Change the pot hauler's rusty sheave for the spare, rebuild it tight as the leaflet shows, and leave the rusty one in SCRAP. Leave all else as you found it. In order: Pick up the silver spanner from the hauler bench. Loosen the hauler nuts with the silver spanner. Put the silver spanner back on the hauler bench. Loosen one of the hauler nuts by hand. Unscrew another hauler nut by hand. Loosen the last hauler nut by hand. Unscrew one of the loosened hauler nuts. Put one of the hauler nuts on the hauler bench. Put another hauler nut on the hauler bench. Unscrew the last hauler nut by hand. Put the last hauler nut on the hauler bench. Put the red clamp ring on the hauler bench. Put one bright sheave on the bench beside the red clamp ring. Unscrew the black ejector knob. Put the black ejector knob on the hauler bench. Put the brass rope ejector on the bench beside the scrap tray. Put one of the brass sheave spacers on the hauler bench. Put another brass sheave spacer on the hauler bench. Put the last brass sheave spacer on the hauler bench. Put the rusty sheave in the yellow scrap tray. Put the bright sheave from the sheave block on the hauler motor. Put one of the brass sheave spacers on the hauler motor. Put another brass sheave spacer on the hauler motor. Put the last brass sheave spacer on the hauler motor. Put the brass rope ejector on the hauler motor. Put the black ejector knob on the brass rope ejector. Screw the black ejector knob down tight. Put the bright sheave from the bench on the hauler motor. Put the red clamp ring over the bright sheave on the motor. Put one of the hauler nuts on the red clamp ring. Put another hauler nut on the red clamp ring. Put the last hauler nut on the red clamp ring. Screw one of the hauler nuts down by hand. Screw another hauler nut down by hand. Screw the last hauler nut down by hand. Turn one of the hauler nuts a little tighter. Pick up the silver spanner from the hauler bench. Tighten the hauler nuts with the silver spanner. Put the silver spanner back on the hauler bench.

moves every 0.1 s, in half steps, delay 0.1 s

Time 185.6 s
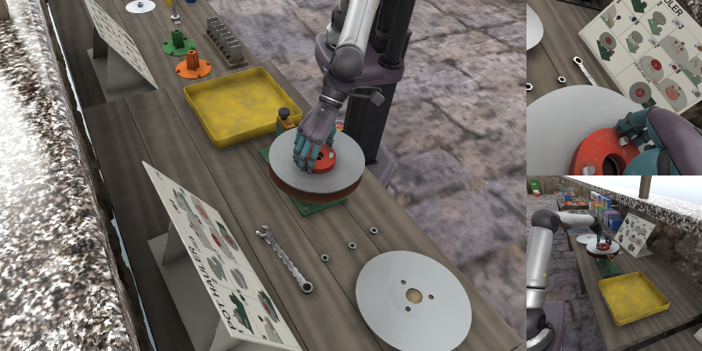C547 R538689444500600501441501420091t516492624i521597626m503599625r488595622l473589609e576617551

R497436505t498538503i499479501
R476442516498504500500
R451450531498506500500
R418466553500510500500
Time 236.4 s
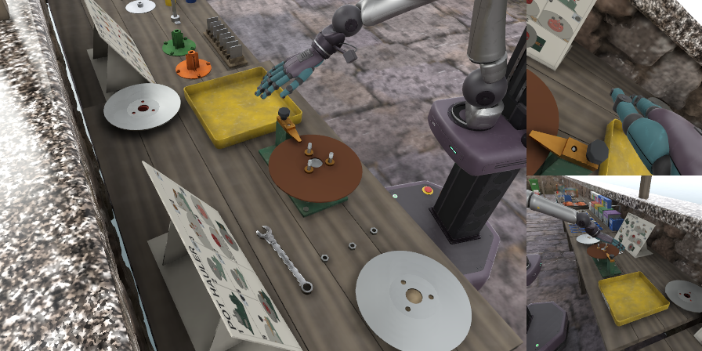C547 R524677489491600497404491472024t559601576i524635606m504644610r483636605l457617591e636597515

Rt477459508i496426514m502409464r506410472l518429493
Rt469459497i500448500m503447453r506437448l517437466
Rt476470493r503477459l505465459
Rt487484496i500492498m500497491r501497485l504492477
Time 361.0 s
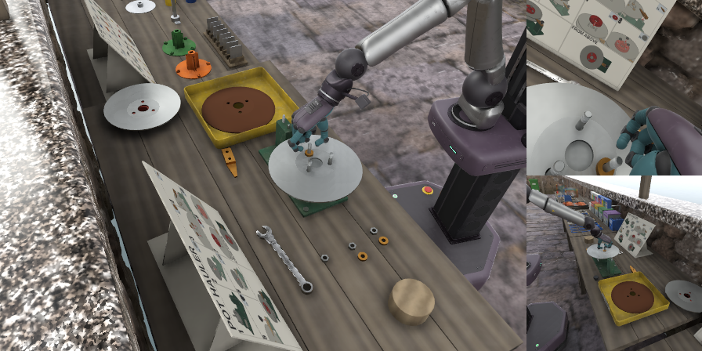C547 R532688453504600491409500459021t517522606i517572608m507544574r490540566l479539559e629599501

R543450422502490502500
R557472395502490502500
R564486379503490504500
R567494373503490504500
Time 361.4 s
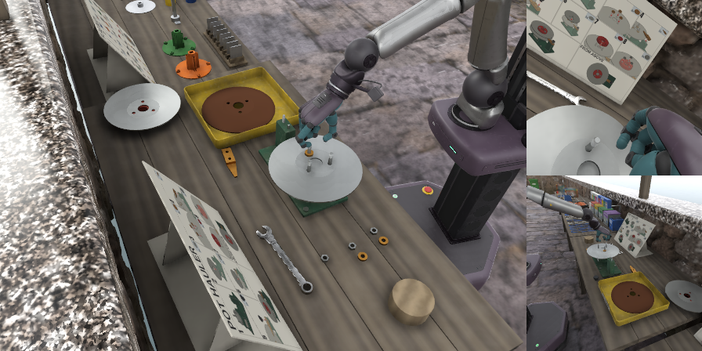C547 R538681441503600493411500455021t517522606i517572608m507544574r490540566l479539559e634598497

R569496370503490504500
R569498370503490504500
R569498370502490502500
R569500372502490502500
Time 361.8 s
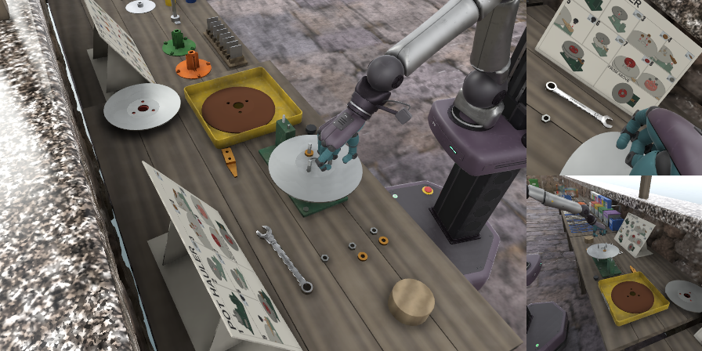C547 R548680421502600495413499451021t517522606i517572608m507544574r490540566l479539559e636598490

R567504373502490502500
R568512375501488504500
R560538388501488504500
R548572413503488504500
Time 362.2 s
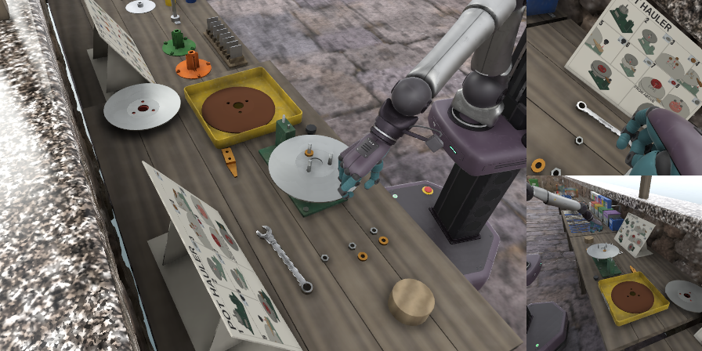C547 R558681400501600496416499446021t517522606i517572608m507544574r490540566l479539559e636601481

R531606444503488504500
R517628471503488504500
R508636488501490504500
R504632499501490504500
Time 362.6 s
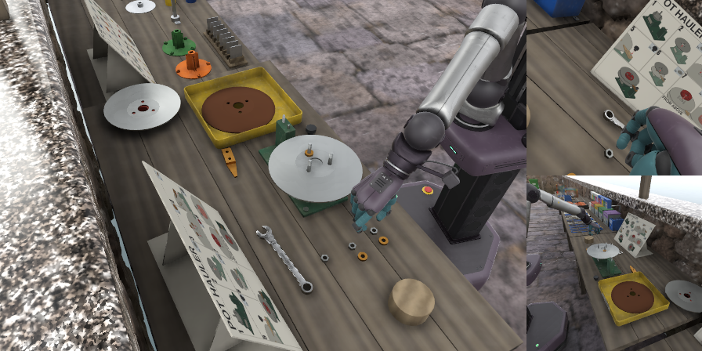C547 R562694391500600498419498441021t517522606i517572608m507544574r490540566l479539559e633604473

R502616502500492502500
R503592504500494502500
R502562502
R502534502
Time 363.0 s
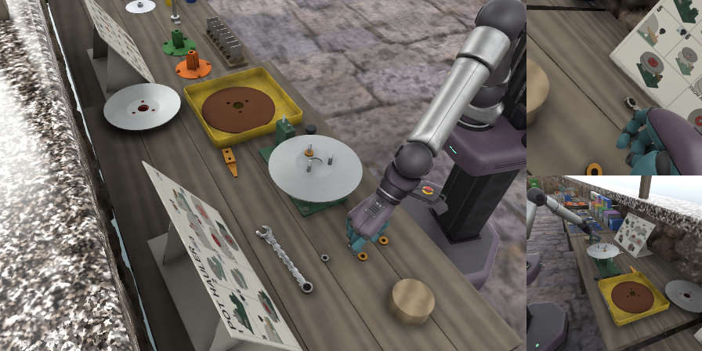C547 R563715391499600498422498437021t517522606i517572608m507544574r490540566l479539559e629611465

hold
hold
hold
hold
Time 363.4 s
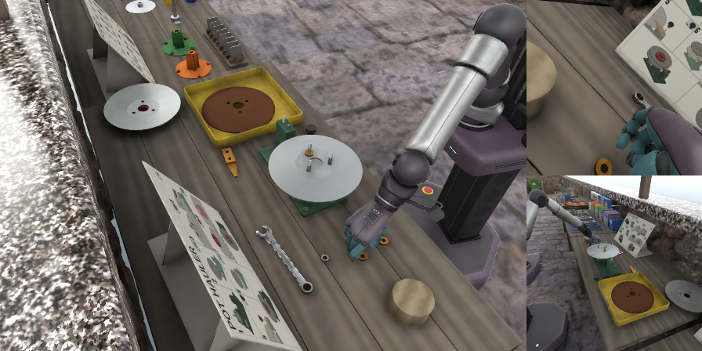C547 R563718391498600498423498437021t517522606i517572608m507544574r490540566l479539559e629611464

R500514502
R500528502
R500536502
R500534502
hold
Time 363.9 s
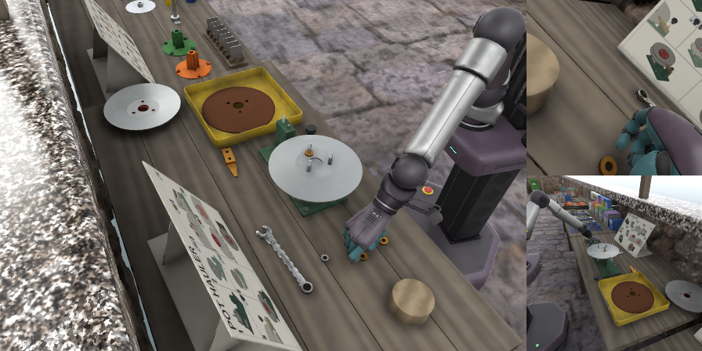C547 R563722391498600498423498437021t517522606i517572608m507544574r490540566l479539559e628613461

hold
R500502502
hold
hold
Rt501504500i501495500
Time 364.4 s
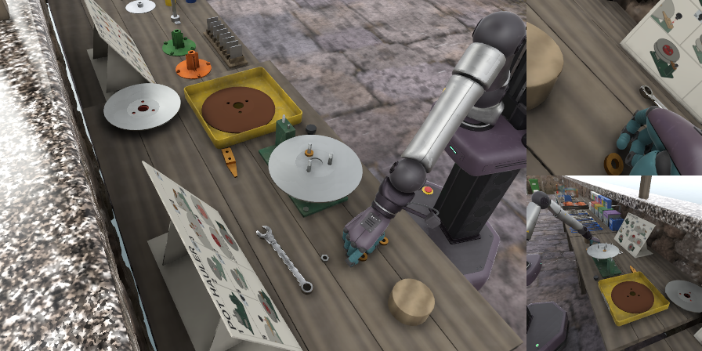C547 R562724391498600498423498437021t517522606i517571608m507544574r490540566l479539559e628614460

hold
Rt501504500i501495500
Ri500495500
Rt500502500i500495500
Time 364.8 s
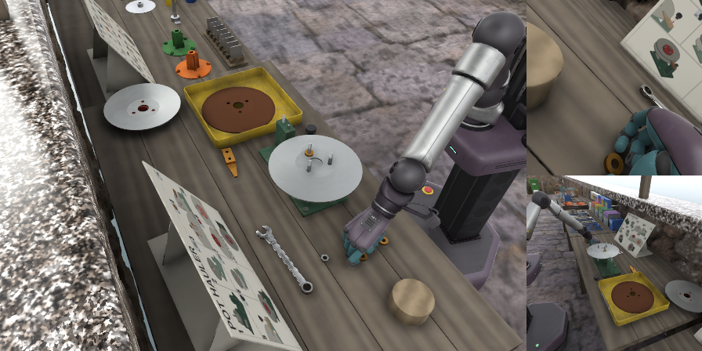C547 R562724391498600498423498437014t517526606i518565607m507544574r490540566l479539559e628614460

Rt500503500i500495500
Rt500504501i500495501
Rt500504501i500496501
Rt500501499i500499499
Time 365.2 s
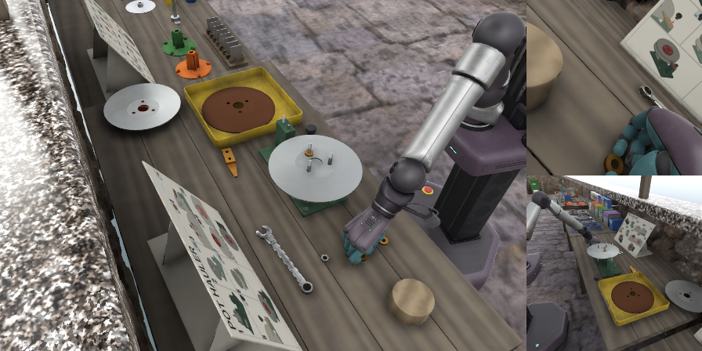C547 R562724391498600498423497437009t517528607i518561608m507544574r490540566l479539559e628614460

Rt501504498i501496497m500500498r500501498l500500498
Rt501507497i501494496m500500497r500500497
Rm500500497r500500497l501500497
Rt500505497i501492496m500500497r500500497
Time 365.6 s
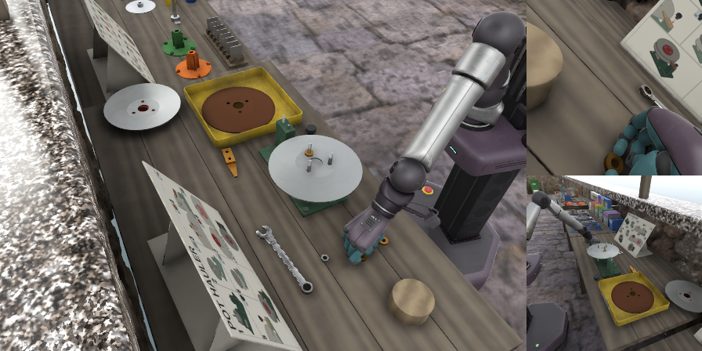C547 R562724391498600498423498437008t518530606i518562608m507544572r490540564l479539557e628614460

Rm500500497r500500497l501501498
Rm500500497r500500497l500500498
hold
Rm500500497r500501497l500500498
hold
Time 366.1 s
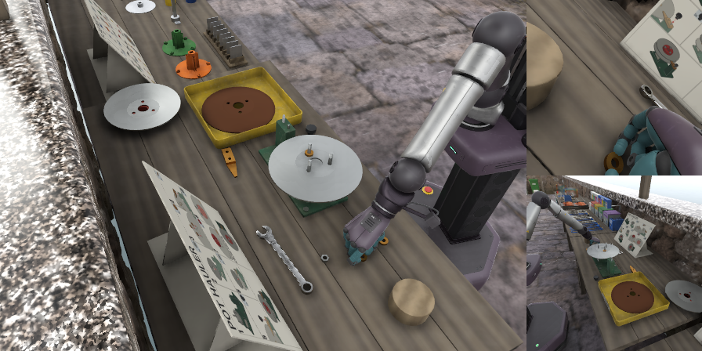C547 R562724391498600498423498437008t518530606i518562608m507544568r490540560l479539554e628614460

Rm500500497r500501497l500501498
hold
Rm500501498r500501498l500501499
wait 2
R502478502500498500500m500500499r499502499l500501499
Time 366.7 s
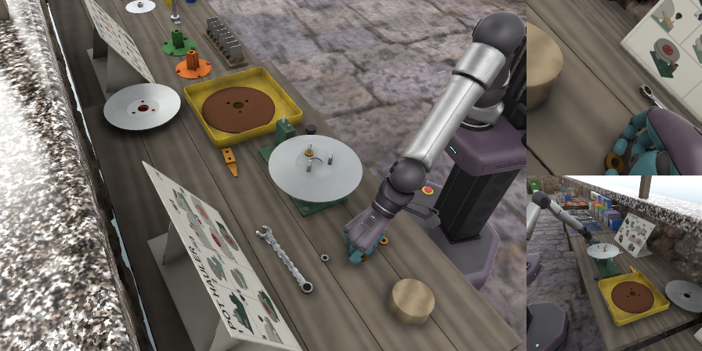C547 R562724391498600498423498437008t518530606i518562608m507545563r490542556l478541552e628614460

R502452502
R500414502500496500500
R500386502500496502500
R502366502500494500500
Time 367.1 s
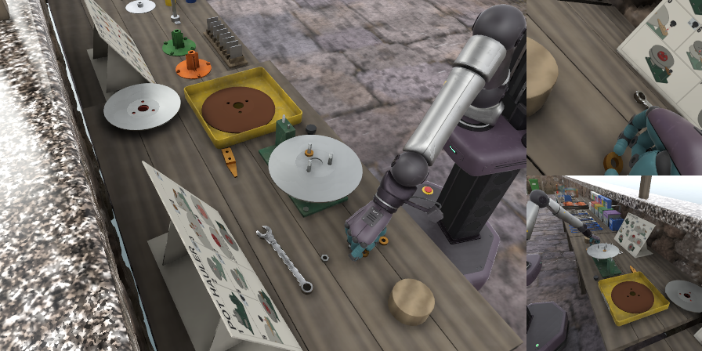C547 R562715391498600498424498436008t518530606i518562608m507545563r490543556l478542551e628610466

R503356504500494500500
R497352509500492500500
R491356518500492500500
R473376543500492500500
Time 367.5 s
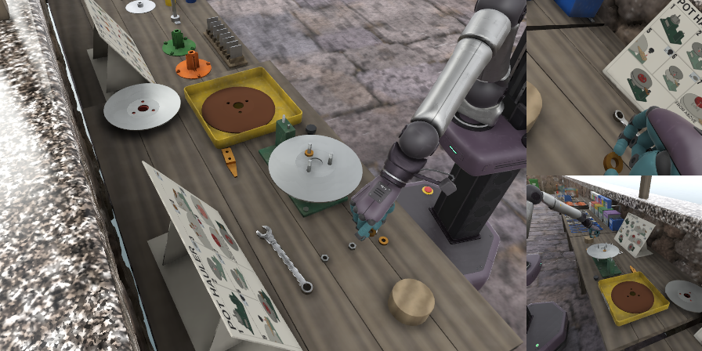C547 R562693391498600498426497433008t518530606i518562608m507545563r490543556l478542551e631604477

R453404571500492500500
R434440599500492500500
R424468613500492500500
R419488619500492500500
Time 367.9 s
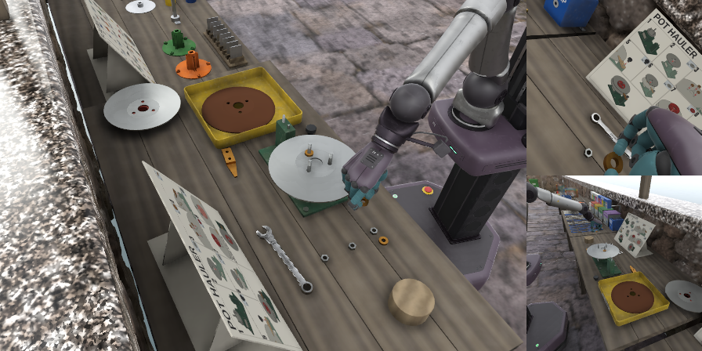C547 R555681402498600499428497430008t518530606i518562608m507545563r490543556l478542551e631601485

R417496622
R416498624500494500500
R418498624500494500500
R421502617500494500500
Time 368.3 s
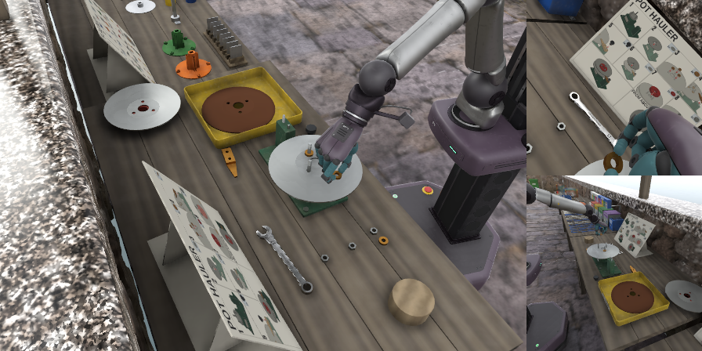C547 R542680420498600499431498428008t518530606i518562608m507545563r490543556l478542551e626601495

R429508606500494500500
R448522576
R470532548500496500500
R488530522
